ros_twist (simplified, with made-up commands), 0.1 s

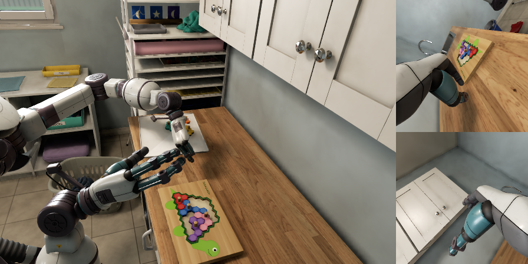R 666 -254 411, 77 60 19, 49 -77 42, 119, tips 21 -14 152, 30 130 154, 6 130 155. L 817 147 90, 45 -9 -89, 2 100 -9, 11, tips 22 -36 153, 23 -80 155, 9 -54 93. Camera 653 -772 803, 17 83 -53, 98 -17 5

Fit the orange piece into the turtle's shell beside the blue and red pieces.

right_twist: {linear: {x: -0.001, y: 0.000, z: 0.000}, angular: {x: 0.00, y: 0.00, z: 0.00}}
right_gripper: {position: 0.119}
right_thumb: {thumb_x: 0.000, thumb_y: 0.000, thumb_z: 0.000}
right_index: {index_x: 0.000, index_y: 0.000, index_z: 0.000}
right_middle: {middle_x: 0.000, middle_y: 0.000, middle_z: 0.000}
left_twist: {linear: {x: 0.025, y: 0.278, z: 0.001}, angular: {x: 0.00, y: -0.02, z: 1.01}}
left_gripper: {position: 0.011}
left_thumb: {thumb_x: 0.000, thumb_y: 0.000, thumb_z: 0.000}
left_index: {index_x: 0.000, index_y: 0.000, index_z: 0.000}
left_middle: {middle_x: 0.000, middle_y: 0.000, middle_z: 0.000}
